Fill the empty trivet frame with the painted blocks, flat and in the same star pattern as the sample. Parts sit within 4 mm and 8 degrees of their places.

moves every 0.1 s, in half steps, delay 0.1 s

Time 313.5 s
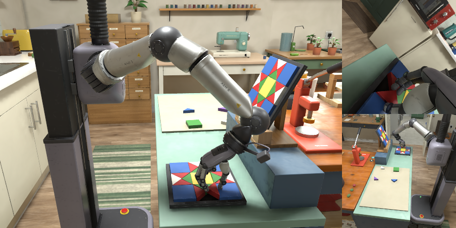C521 R526609400500600500400500495024t512519605i520556605m506556605r491536547e496522437

Rr500498506
Rr500499505
Rr500500504
hold
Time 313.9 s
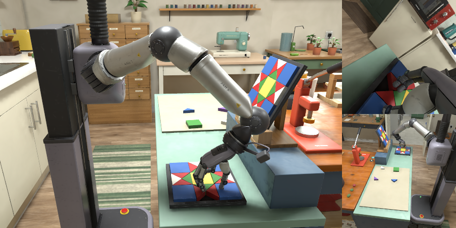C521 R526609400500600500400500495035t512516605i520563605m506563605r491534553e496521437

hold
R498494503
R498482503
R498462510500498500500
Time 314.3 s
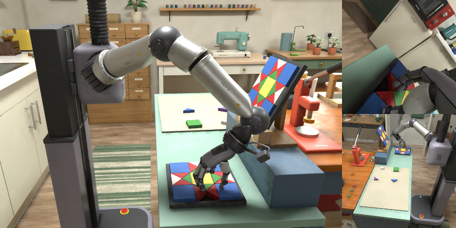C521 R526608400500600500400500495035t512515605i520563605m506563605r491534555e496521437

R496440524500496500500
R496426548500488500500e477456506
R494418576500480500500
R497418610500466500500
